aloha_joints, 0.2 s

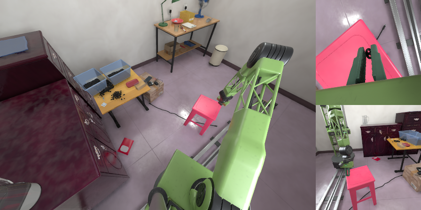R joints -5 66 100 55 -14 153, 953 25 505, 38 -17 -91, -42 -91 -1, 13. Torso joints 538. Base. Camera 0 235 1449, 48 32 -81, 55 -84 0
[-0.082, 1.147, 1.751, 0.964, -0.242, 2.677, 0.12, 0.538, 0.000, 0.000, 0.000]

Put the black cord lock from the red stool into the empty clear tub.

[-0.080, 1.113, 1.730, 1.233, -0.239, 2.495, 0.10, 0.538, 0.000, 0.000, 0.000]
